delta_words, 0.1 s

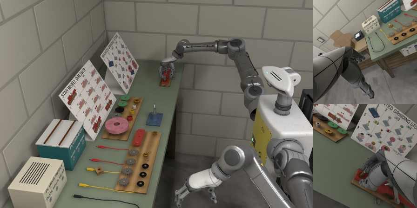R 66 1012 1947, 3 99 -10, -99 5 17, 31, tips 15 28 134, 26 75 135, 6 75 135, -11 44 72. L 135 881 782, 0 100 0, 100 0 2, 104, tips 9 10 133, 25 -112 135, 7 -113 135, -11 -113 131. Base. Camera 1083, 0 53 85, 100 0 0

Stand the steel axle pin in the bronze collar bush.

R left 1 open 4t500500500i499502500m501503501r500500500 L right 0 tipaway 0 B500500500
